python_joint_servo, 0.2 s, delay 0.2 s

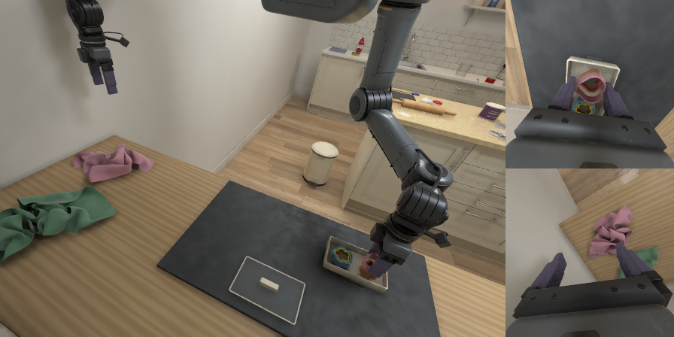R joints 73 64 -92 86 -73 -6 111, 464 -455 262, 0 0 -100, 0 100 0, 94. L joints -9 0 49 88 -43 -80 -80, 263 492 58, 0 0 -100, 96 29 0, 52. Torso joints 702. Base. Camera 760 420 570, -65 -47 -60, -65 75 12
right.servo_j([1.280, 1.125, -1.597, 1.504, -1.274, -0.104, 1.937])
right.gripper.move(0.094)
left.servo_j([-0.149, 0.002, 0.858, 1.537, -0.747, -1.399, -1.394])
left.gripper.move(0.052)
torso.move(0.702)
base.move(0.000, 0.000, 0.000)

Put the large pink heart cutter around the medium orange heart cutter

left.servo_j([-0.158, 0.012, 0.845, 1.527, -0.736, -1.380, -1.391])
left.gripper.move(0.042)
